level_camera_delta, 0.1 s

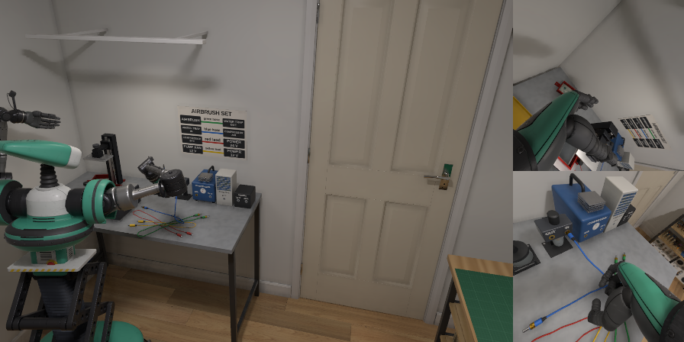R -500 979 1784, -28 94 18, 95 24 21, 14, tips 17 27 106, 17 67 108, 6 44 74, -10 40 66, -22 39 59. L -1004 567 1843, 95 15 27, 31 -43 -85, 96, tips 15 12 123, 21 -106 124, 4 -106 125, -13 -107 122, -28 -104 102. Base. Camera 1097, 0 42 91, 100 0 0

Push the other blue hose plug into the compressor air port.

R474507477507481501500t500500500i500500500m500500500r500500500l500500500 L500500500500500500500 B500500500
